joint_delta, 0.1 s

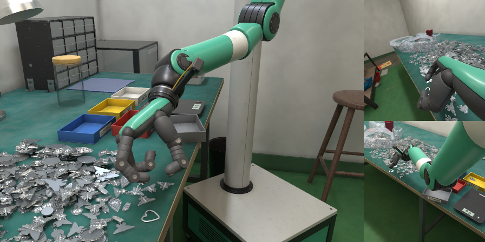R joints 75 28 55 32 -36 13, 394 -704 67, 65 -4 -76, -4 -100 2, 18, tips 24 31 133, 26 84 135, 8 54 93. Camera 833 -940 366, -79 51 -35, 54 84 0

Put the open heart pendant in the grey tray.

R482528465380495558501t500500500i500500500m500500500
